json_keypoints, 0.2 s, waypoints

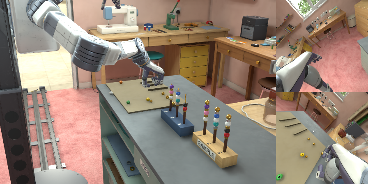R 494 -285 104, 0 0 -100, 99 16 0, 13, tips 18 27 106, 18 67 108, 7 44 74, -10 40 66, -22 39 60. L 500 375 385, 0 0 -100, -96 -29 0, 96, tips 15 12 123, 21 -106 124, 4 -106 125, -13 -107 122, -28 -104 102. Base. Camera -22 -1452 591, 33 87 -37, 93 -36 0
{"right": {"points": [493.6, -285.5, 223.8, 477.3, -287.9, 103.8, 509.7, -282.5, 103.8], "thumb": [17.7, 27.5, 106.3], "index": [17.6, 66.8, 107.9], "middle": [6.5, 43.9, 73.8], "ring": [-9.6, 39.9, 65.8], "little": [-21.6, 39.0, 59.6]}, "left": {"points": [500.5, 374.6, 505.0, 444.7, 357.9, 385.1, 555.8, 391.3, 384.9], "thumb": [15.0, 12.0, 123.1], "index": [21.1, -105.7, 124.2], "middle": [4.0, -106.2, 125.3], "ring": [-12.6, -106.9, 121.5], "little": [-28.2, -104.4, 102.2]}, "base": [0.0, 0.0, 0.000]}

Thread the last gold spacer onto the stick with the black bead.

{"right": {"points": [504.7, -251.2, 191.8, 489.1, -251.8, 71.7, 522.0, -250.7, 71.9], "thumb": [17.6, 27.3, 106.3], "index": [17.6, 66.8, 107.8], "middle": [6.5, 43.9, 73.9], "ring": [-9.6, 39.9, 65.9], "little": [-21.5, 39.1, 59.7]}, "left": {"points": [500.3, 374.9, 504.9, 444.6, 358.1, 385.0, 555.7, 391.5, 384.8]}, "base": [0.0, 0.2, 0.000]}
